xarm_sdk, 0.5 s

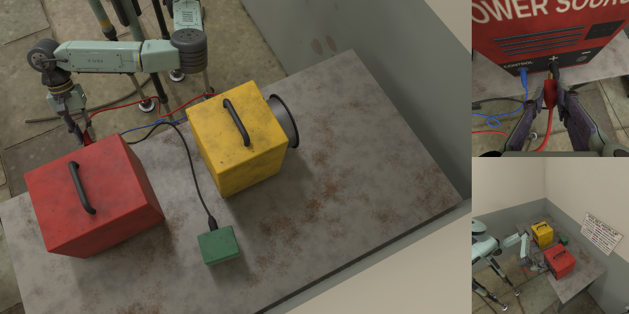R 332 -544 124, 43 -31 -85, -58 -81 1, 22. Base. Camera 956 -582 1082, -23 26 -94, 77 63 -1
arm.set_servo_cartesian([331.9, -543.8, 123.5, 179.6, -32.3, -35.3])
arm.set_gripper_position(158)
base.move(0.0, 0.0, 0.0)

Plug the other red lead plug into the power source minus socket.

arm.set_servo_cartesian([314.2, -640.2, 77.0, 179.7, -33.8, -26.7])
arm.set_gripper_position(0)
